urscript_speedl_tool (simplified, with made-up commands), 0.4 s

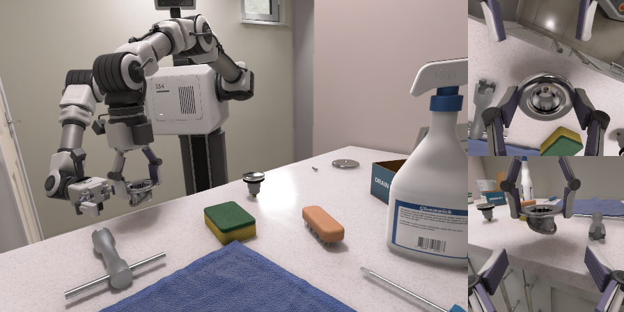R -259 233 556, 85 1 -52, -52 0 -85, 96. L -201 194 528, 1 100 0, 56 -1 83, 70. Camera 262, -2 26 97, 100 6 0

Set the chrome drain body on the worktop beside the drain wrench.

right: speedl(in_tool([0.000, 0.000, 0.000, 0.00, 0.00, 0.00]), a=5)
right: rq_move(0)
left: speedl(in_tool([0.003, -0.006, 0.083, 0.01, 0.00, 0.00]), a=5)
left: rq_move(98)
